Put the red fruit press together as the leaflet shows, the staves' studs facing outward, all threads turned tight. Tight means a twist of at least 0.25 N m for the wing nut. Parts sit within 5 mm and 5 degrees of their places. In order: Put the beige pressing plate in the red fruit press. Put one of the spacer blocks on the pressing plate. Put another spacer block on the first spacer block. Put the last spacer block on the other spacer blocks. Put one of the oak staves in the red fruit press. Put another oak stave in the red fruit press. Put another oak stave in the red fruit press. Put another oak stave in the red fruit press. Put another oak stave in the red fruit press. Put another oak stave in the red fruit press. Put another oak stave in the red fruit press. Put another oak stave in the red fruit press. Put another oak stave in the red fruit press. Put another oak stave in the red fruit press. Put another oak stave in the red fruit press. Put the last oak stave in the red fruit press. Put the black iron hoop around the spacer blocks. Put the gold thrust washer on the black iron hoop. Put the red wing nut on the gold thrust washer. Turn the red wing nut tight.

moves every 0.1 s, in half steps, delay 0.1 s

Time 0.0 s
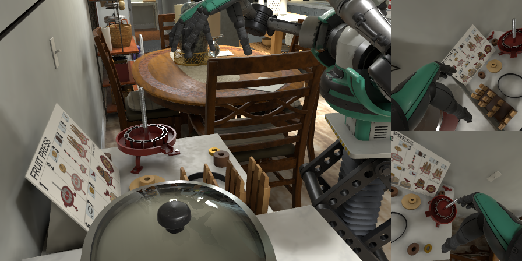C525 R502549500500600500400500510096t515488623i521606624m504606625r487607622l472604602e560539566 L516537420500600500600500491096t515512623i521394624m504394625r487393622l472396602e579533356

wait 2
Ri501500500r500489501l500498501
Ri502500500m501500500r500458494l502476507
Ri502500500m502500500r502437467l506446496
Rm502500500r503451448l507440468
Rr502479458l505463455
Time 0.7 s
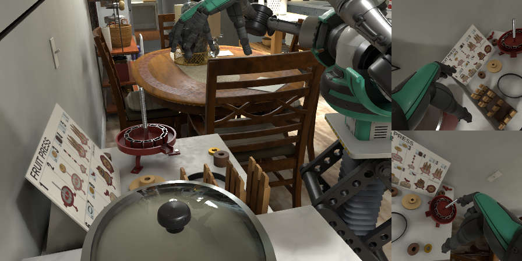C525 R502549500500600500400500510096t515488623i523605624m505606625r488560612l474575609e560539566 L516537420500600500600500491096t515512623i521394624m504394625r487393622l472396602e579533356

Rl501490466
hold
Rr500500498l500502495
Rr500500498l500501497 B501499504
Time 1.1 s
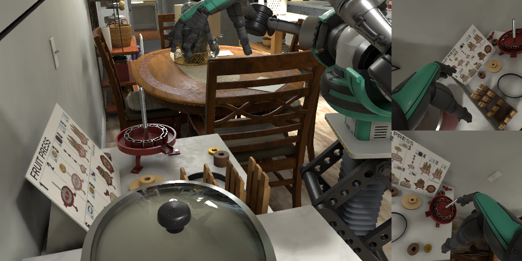C525 R502549500500600500400500510096t515488623i523606624m506606625r490539570l478538563e560539566 L516537420499600500600501491096t515512623i521394624m504394625r487393622l472396602e579533356

Rr500500498l501500498 B503497513
Rr500500498 B507494526
Rr500500498 B510492540
L497500502 B513490551
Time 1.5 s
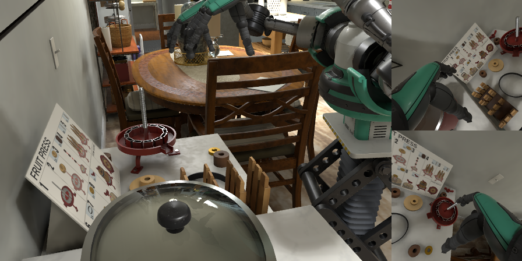C525 R499549495500600500400500504096t515488623i523606624m506606625r490539568l479539560e551539564 L518536415499600500600501496096t515512623i521394624m504394625r487393622l472396602e585533355

Rr500501499 B516488560
B518486568
B519485573
B519485575
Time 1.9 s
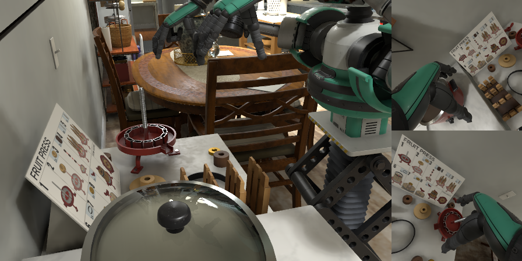C525 R491549480500600500401500488096t515488623i523606624m506606625r490540567l479539560e534539557 L522537404499600500599501512096t515512623i521394624m504394625r487393622l472396602e597533355

B519485575
B518485572
R502498499 B517486567
B515488558
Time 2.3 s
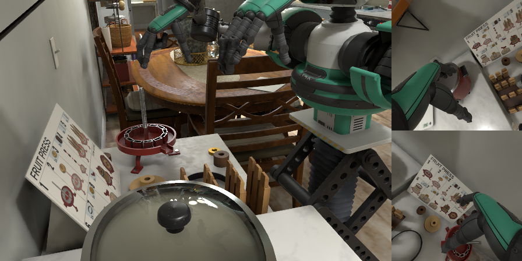C525 R485549458500600500406500466096t515488623i523606624m506606625r490540567l479539560e510539542 L532537391500600500594501534096t515512623i521394624m504394625r487393622l472396602e616533360

B513490548
B509493536
B506496523
B502498510
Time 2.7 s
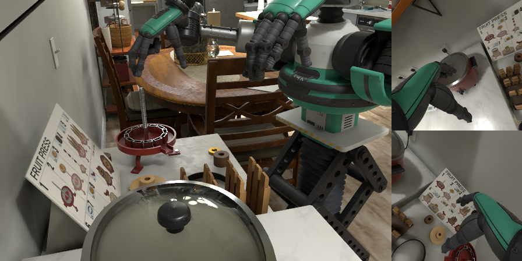C525 R484549442500600500412500453096t515488623i523606624m506606625r490540567l479539560e496539529 L540537383500600500588500547096t515512623i521394624m504394625r487393622l472396602e628533364

hold
hold
hold
hold
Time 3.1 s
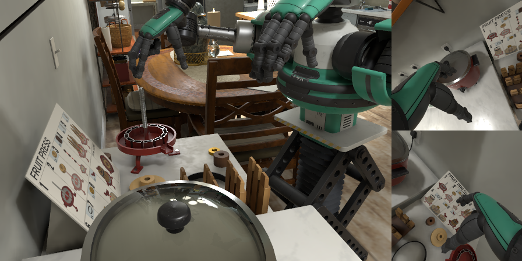C525 R484549440500600500413500451096t515488623i523606624m506606625r490540567l479539560e494539528 L542537382499600500587501549096t515512623i521394624m504394625r487393622l472396602e629533365

hold
hold
hold
hold
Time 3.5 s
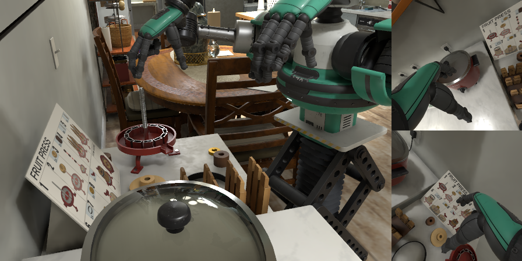C525 R484549440500600500413500451096t515488623i523606624m506606625r490540567l479539560e494539528 L541537382500600500587500549096t515512623i521394624m504394625r487393622l472396602e629533365

hold
R503502498498500497500
R509506492495500491500
R516508488489500485500e499504510
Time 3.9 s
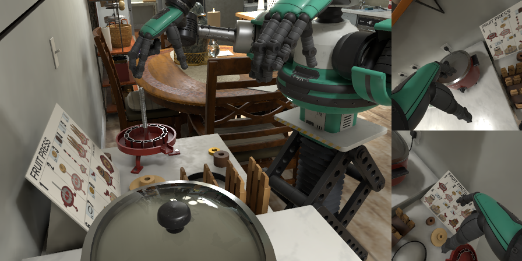C525 R485549440502600499413501451096t515488623i523606624m506606625r490540567l479539560e494540528 L541537382500600500587500549096t515512623i521394624m504394625r487393622l472396602e629533365

R521510485485502479500e499504510
R529512483481504472500e499506510
R538512478478504462500e498510513
R545510474475506454500e498512513
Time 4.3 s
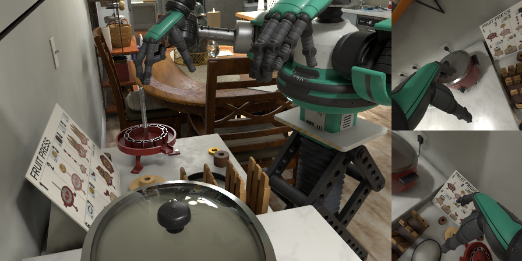C525 R490551436516598489413509452096t515488623i523606624m506606625r490540567l479539560e494541529 L541537382500600500587500549096t515512623i521394624m504394625r487393622l472396602e629532365

R551504472473510446500e498512517
R556494474471512438500e499514522
R560484476470516429500e499518522
R560472476471520419500e499522526
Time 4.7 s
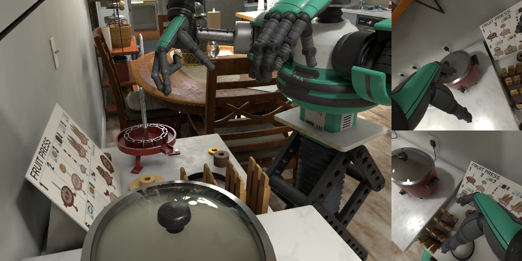C525 R502552430550581469418533454096t515488623i523606624m506606625r490540567l479539560e494543533 L541537382500600500587501549096t515512623i521394624m504394625r487393622l472396602e629532365

R555454479473524411500e500520528
R545442483476528400500e501520530
R531428486480530391500e502520531
R511418491485532384500e503520528
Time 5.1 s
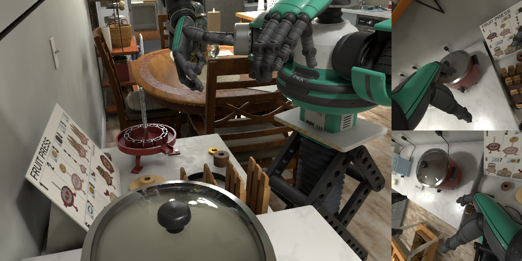C525 R515541424579529446444570456096t515488623i523606624m506606625r490540567l479539560e493547538 L541537382500600500587500549096t515512623i521394624m504394625r487393622l472396602e629533365

R486412496490532376500e504522530
R462414502495530369500e506522534
R436420505498530362500e507522531
R411434510502528357500e509522534
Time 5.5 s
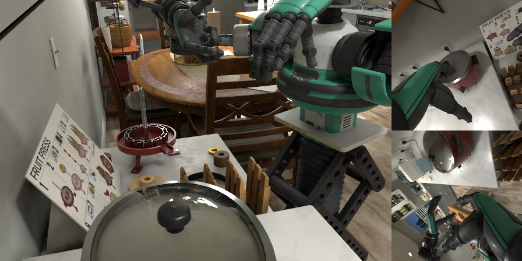C525 R512520422556458428510589456096t515488623i523606624m506606625r490540567l479539560e494551545 L541537382500600500587501549096t515512623i521394624m504394625r487393622l472396602e629533365

R390456518503524355500e510522536
R377474524502522353500e510520533
R371484525496520351500e509518527
R371490529492522352500
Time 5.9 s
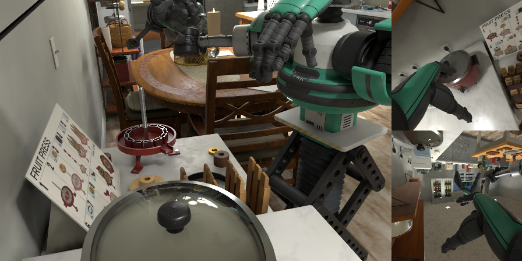C525 R487509425480440423577539449096t515488623i523606624m506606625r490540567l479539560e496555552 L541537382500600500587500549096t515512623i521394624m504394625r487393622l472396602e629533365

R378512532491520354500
R392538533490518357500
R409564535491518359500
R431580536492518363500
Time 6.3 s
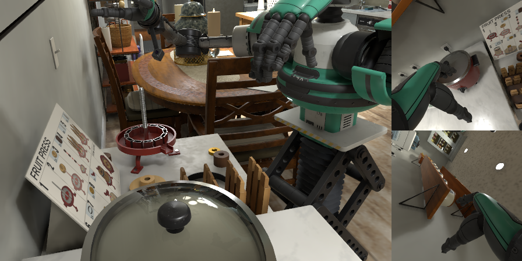C525 R459513432427492432563452439096t515488623i523606624m506606625r490540567l479539560e498556556 L541537382500600500587500549096t515512623i521394624m504394625r487393622l472396602e629532365

R455592534494516371500
R476600530500518386500
R490608527515520408500
R503610524525520425500
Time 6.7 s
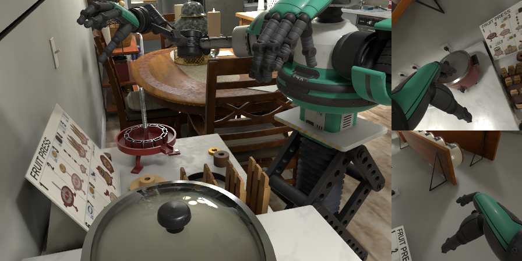C525 R449535439443556440490422438096t515488623i523606624m506606625r490540567l479539560e499558559 L541537382500600500587500549096t515512623i521394624m504394625r487393622l472396602e629532365

R512602525527516435500
R523592528528514442500
R525586531532510451500
R523596535537504464500
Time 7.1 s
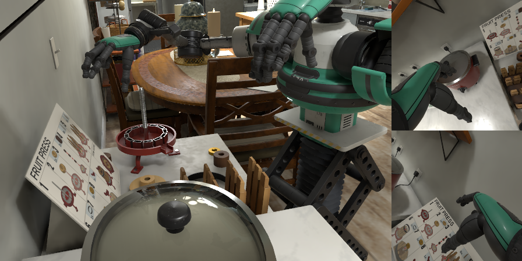C525 R452559445474587459448452430096t515488623i523606624m506606625r490540567l479539560e499558559 L541537382500600500587500549096t515512623i521394624m504394625r487393622l472396602e629532365

R518604538543498475500e498496497
R516594539541496483500e498488501
R514572536534496487500e499492503
R513554530525496488500e499498498
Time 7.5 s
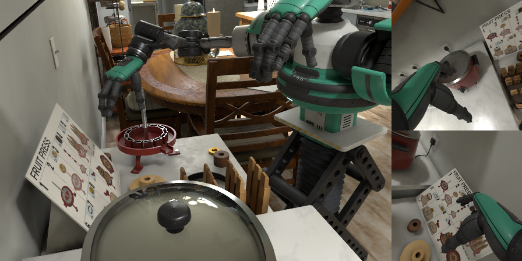C525 R457580454493599486440485421096t515488623i523606624m506606625r490540567l479539560e499557559 L541537382500600500587501549096t515512623i521394624m504394625r487393622l472396602e629533365

R508534521517496493500
R504518511510498497500
hold
hold
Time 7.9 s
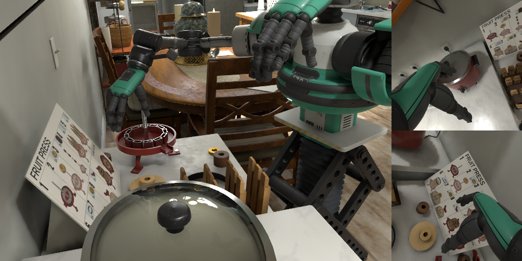C525 R459589460500600500442500419096t515488623i523606624m506606625r490540567l479539560e499557559 L541537382500600500587501549096t515512623i521394624m504394625r487393622l472396602e629533365

hold
hold
R501506502499504498500t500504501i500493501m500496500
R504518502498508497500t500509501i500487501m500491500
R508552505495520496500t500511501i500486501m500488500
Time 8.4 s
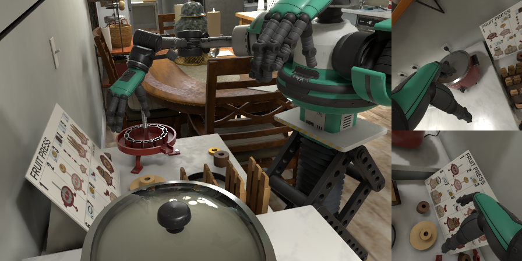C525 R459589460500600500441500419096t515489623i523603625m506605625r490540567l479539560e499557559 L541537382500600500587500549096t515512623i521394624m504394625r487393622l472396602e629533365

R510588506493532492500t500513500i501489500m500488500
R514618508489540490500t500512500i501496500m500488500
R516626507488544491500t500505500i500496500m500495500
R517622509488544491500t500504500m500496500e513540506
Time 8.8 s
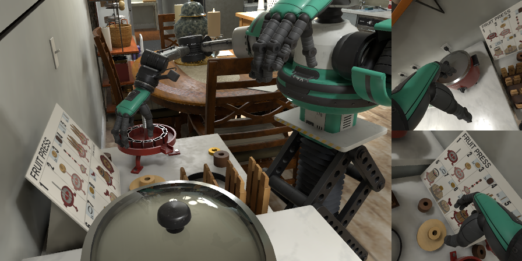C525 R461607461505600494425500434069t515505624i524588626m506590625r490540567l479539560e501563562 L541537382500600500587500549096t515512623i521394624m504394625r487393622l472396602e629533365

R516606507489538493500t500510500i499495500m500497500r500500499l500500499e511534503
R511574503494526497500t500502500i500499500m500498500e506526499
R505544501497512499500t500510500i500495500m500494500r500500499
R501518502497504499500t500496500i500501500m501500500r500500501
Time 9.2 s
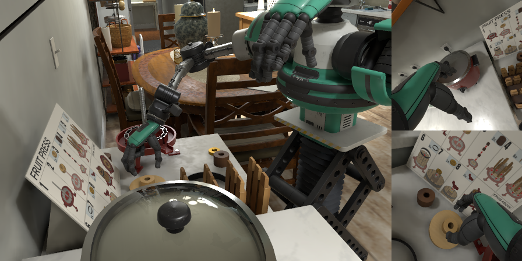C525 R465629462508599485410500456058t515512624i523584626m506585625r490540566l479539559e503571563 L541537382500600500587500549096t515512623i521394624m504394625r487393622l472396602e629533365

Rm500501500r500500501l500500501
R500498500
hold
hold
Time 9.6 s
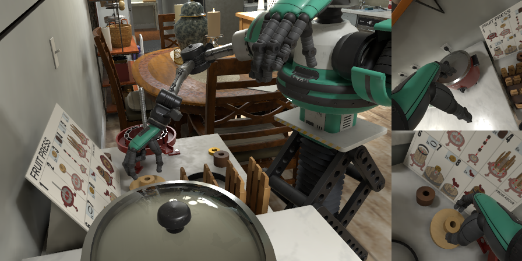C525 R465631462508598484409500458061t515509624i523585626m506585625r490540567l479539560e503572563 L541537382500600500587501549096t515512623i521394624m504394625r487393622l472396602e629533365

R500500500
R499508503
R496524509
R497534511
R500534507503500501500
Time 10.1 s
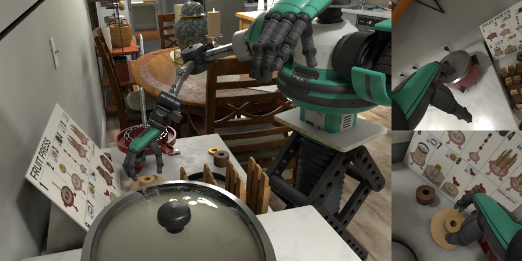C525 R464634463508598484409500458061t515508624i523585626m506585625r490540567l479539560e504572563 L541537382500600500587500549096t515512623i521394624m504394625r487393622l472396602e629533365

R501524502t500506500i500495500m500494500
R500512500t500511500i500490500m500489500
Rt500512500i500489500m500488500
Rt500511500i500489500m500493500
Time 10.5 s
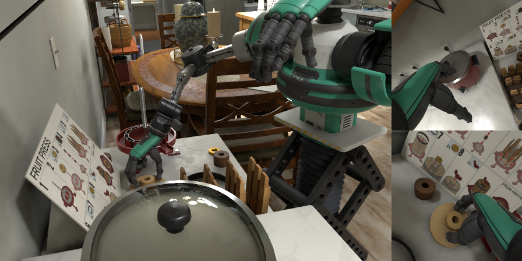C525 R464639463507599485409500458051t515514625i523580626m506579625r490540567l479539560e504574563 L541537382500600500587500549096t515512623i521394624m504394625r487393622l472396602e629533365

Rt500503500i500494500m500495500
Rt500502499i500498499m500497499r500500499
Rt501512497i499494498m500493497r500500497l501501498
Rt502523494i499490497m500490496l501500497
R500490500t502525493i499489497m500489496r500500497l501500497
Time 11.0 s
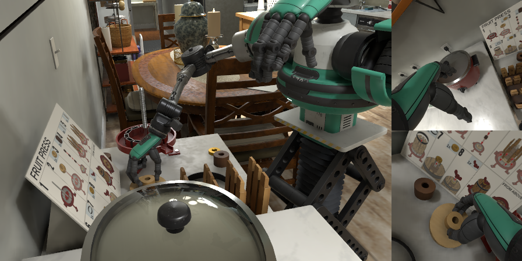C525 R464639464507599485409500458037t516520624i523571625m506572625r490540565l479539559e504574563 L541537382500600500587500549096t515512623i521394624m504394625r487393622l472396602e629533365

R500472500t502525493i499488497m500487496r500500497l501500497
R496448505498498501500i499487497r500500497
R492426514498492501500r500500497l500500498
R483408526500482500500r500500497l500500498
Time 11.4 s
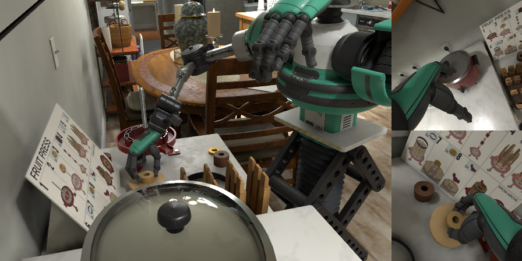C525 R464634464507599484410500457035t516521624i524571625m506572625r490540562l479539556e504572564 L541537382500600500587500549096t515512623i521394624m504394625r487393622l472396602e629533365

R474398539502472499500
R467394547499466498500r500501497l500501498
R466392553499464498500e514450536
R465392555500464500500
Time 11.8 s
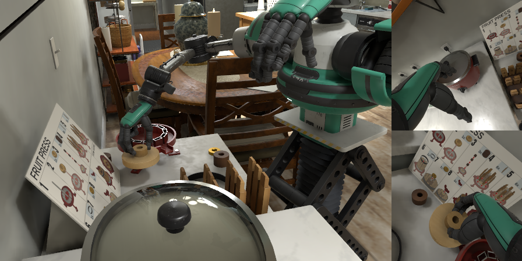C525 R459613471510599486419500441035t516521624i524571625m507571625r490540559l479540553e506563572 L541537382500600500587500549096t515512623i521394624m504394625r487393622l472396602e629533365

R464394558500462500500r500501499l500501499
R465396560499462498500
R465398562499462498500
R465402567500460500500r499501499l500501499
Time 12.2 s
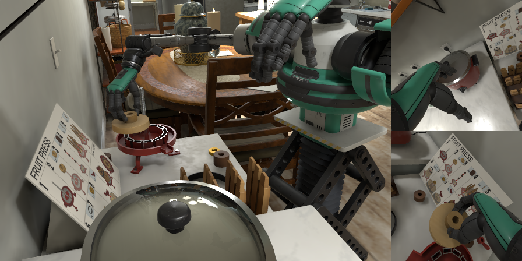C525 R452591484513599489438500422035t516521624i524571625m507571625r490541557l478541552e508556576 L541537382500600500587500549096t515512623i521394624m504394625r487393622l472396602e629533365

R466406573500456500500
R473422581500456500500
R480446588500456500500
R486470587502460499500
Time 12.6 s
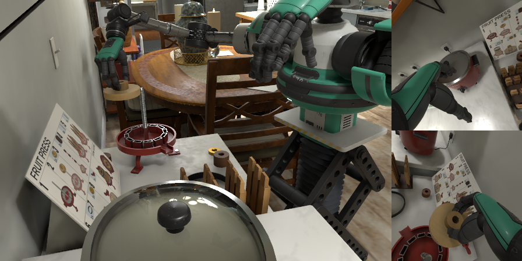C525 R445572500516599494465500406035t516521624i524571625m507571625r490542556l478542551e506553573 L541537382500600500587500549096t515512623i521394624m504394625r487393622l472396602e629533365

R493490576501466497500
R497504555502476499500i498490498r500501500
R498508529502488499500
R499508510502496499500
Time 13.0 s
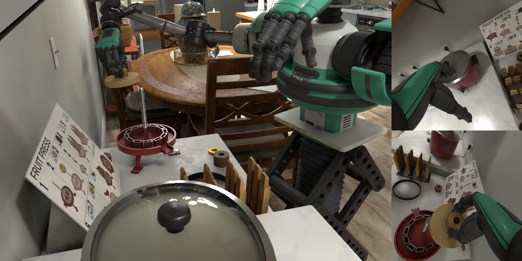C525 R443568516517599498489499401034t516521624i524569625m506572625r490542556l478542551e505552572 L541537382500600500587501549096t515512623i521394624m504394625r487393622l472396602e629533365

R501504502
hold
hold
R513500499
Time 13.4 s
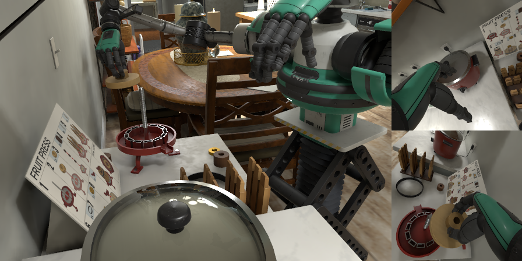C525 R443570517517598499491500400034t516522624i524569625m506572625r490543556l478542551e505552572 L541537382500600500587500549096t515512623i521394624m504394625r487393622l472396602e629533365

R528502497499500503500e519496528
R546504496499500505500
R560504495499500505500
R554504494
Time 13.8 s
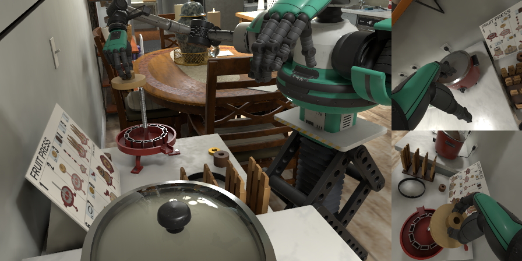C525 R450571516515599498491500400034t516522624i524569625m506572625r490543556l478542551e509551578 L541537382500600500587500549096t515512623i521394624m504394625r487393622l472396602e629532365

R539504496498500501500
R523510496498500501500
R512516497
R506522499
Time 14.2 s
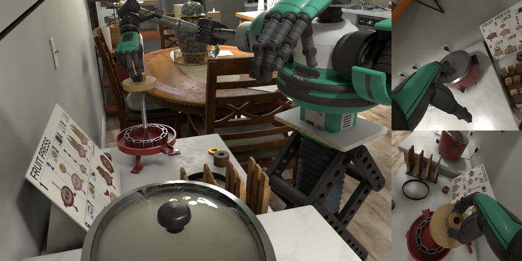C525 R458573515513599498491499400034t516522624i524569625m506572625r490543556l478542551e515551585 L541537382500600500587500549096t515512623i521394624m504394625r487393622l472396602e629532365

R503526501
R498532501500500496500
R498542501498500489500
R496558500497500476500
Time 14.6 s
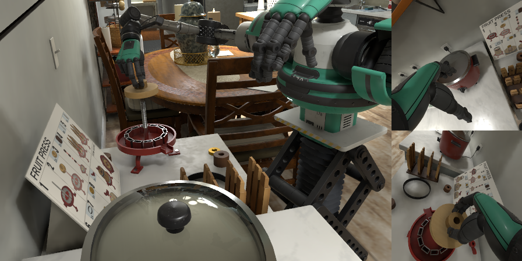C525 R458579515516599497491499400034t516522624i524569625m506572625r490543556l478542551e517552586 L541537382500600500587501549096t515512623i521394624m504394625r487393622l472396602e629532365

R493572500497500467500t500524494
R493574500497500467500
R496568500497500472500
R498570501499500482500
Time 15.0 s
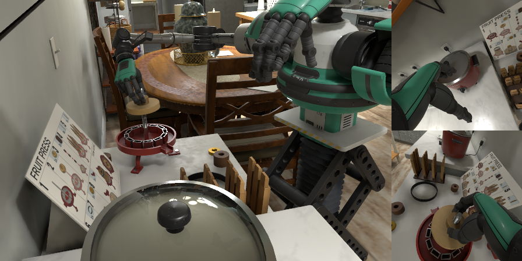C525 R458594515537593495491498400034t516521624i524569625m506571625r490543556l478542551e513556581 L541537382500600500587501549096t515512623i521394624m504394625r487393622l472396602e629532365

R497576499
R498582501e497512495
R500582500
R500570500
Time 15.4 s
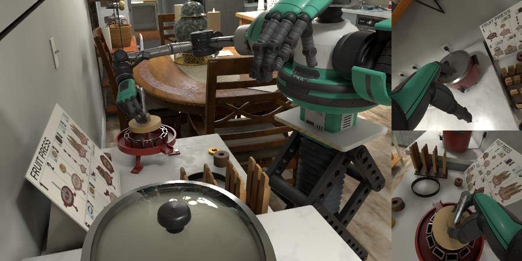C525 R458611515542591495491499400034t516521624i524569625m506571625r490543556l478542551e511560578 L541537382500600500587501549096t515512623i521394624m504394625r487393622l472396602e629533365

R498558501
R500540500t501523494i499491498m500488497
R500524500
R500512500
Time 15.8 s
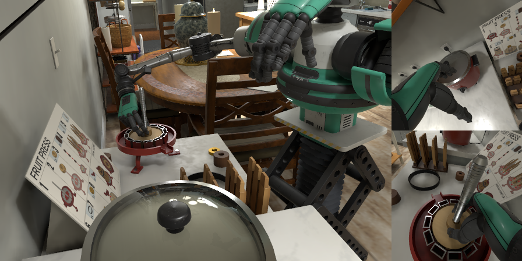C525 R458622515542591495491499400034t515521624i524569625m507572625r490543556l478542551e510564577 L541537382500600500587501549096t515512623i521394624m504394625r487393622l472396602e629533365

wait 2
Rt501524493m499487496
Rt501519495i498493498m499490497
Rt500506499i499498499m500497499
R498504501t500499500i500501500m501500500
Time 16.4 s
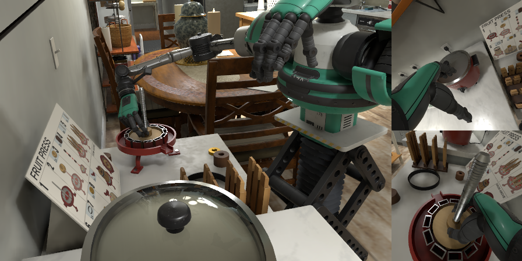C525 R458622515541591495491498400034t516521624i524569625m506571625r490543556l478542551e510564577 L542537382500600500587501549096t515512623i521394624m504394625r487393622l472396602e629533365

R498502501t500499500i500501500m500501500
Rt499499500i500502500m500502500
R500498500t499498500i500502500m500503500
R498494501t499495500i500507500m500506500r500499501l500499501
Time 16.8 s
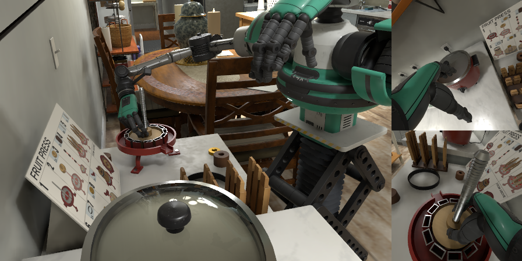C525 R457622515542591495491499400039t516518624i524572625m507573625r490543556l478542551e510564577 L541537382500600500587500549096t515512623i521394624m504394625r487393622l472396602e629533365

R493478500t499493500i500510500m500509500r500497503
R482460501t500499500i500504500m499502500r500498506l501498505
R468430505t500496500i500506500m499505501r500499504l501499503
R456404505t500491500i500509500m500509501r500500503l501499506
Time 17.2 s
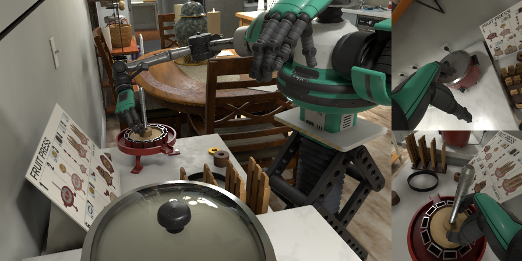C525 R455616516542591495491499400051t515514624i524579625m506580625r490540560l478540554e509563576 L541537382500600500587501549096t515512623i521394624m504394625r487393622l472396602e629533365

R447392505t500490500i500510500m500510500r500500502
R442396504500504500500r500500502l500499504
R440426500502508503500r500500502e467470448
R442462497503514505500r500500502
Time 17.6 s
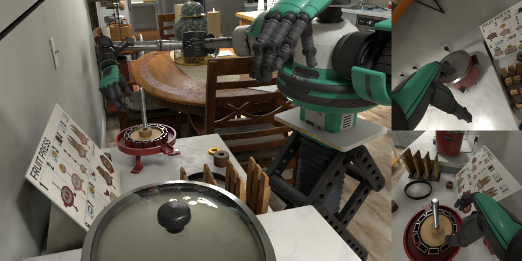C525 R443594517541591493488498401071t515504624i524589625m506590625r490540563l478539559e503559568 L541537382500600500587501549096t515512623i521394624m504394625r487393622l472396602e629533365

R444512491502522508500r500500502
R444554487504528511500
R440586484505534513500
R437600479506536515500
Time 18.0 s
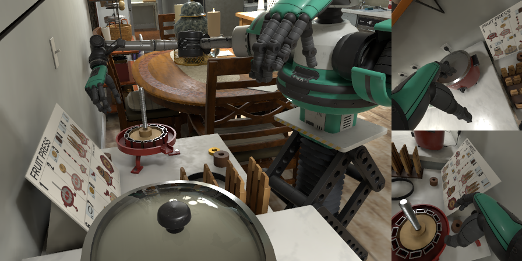C525 R430599514534593489472499404072t515503624i524590625m506590625r490540566l478539560e499558560 L541537382500600500587501549096t515512623i521394624m504394625r487393622l472396602e629533365

R440610473507536517500
R450610467508534518500
R470600460510528517500e505530497
R488582456509520516500
